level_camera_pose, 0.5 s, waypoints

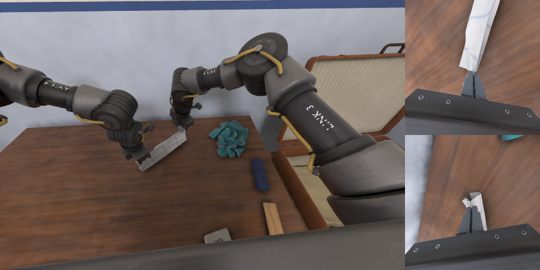R -107 494 469, -16 98 15, 72 22 -66, 2. L -259 494 302, -16 98 15, 71 22 -67, 2. Base. Head -6 49. Camera 712, 0 75 66, 100 0 0
R473623367484598515572522434002 L435624326484598515571522433002 B500500500 E500500

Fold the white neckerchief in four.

R480634361482597516571524434001 L442634319483597516571523434000
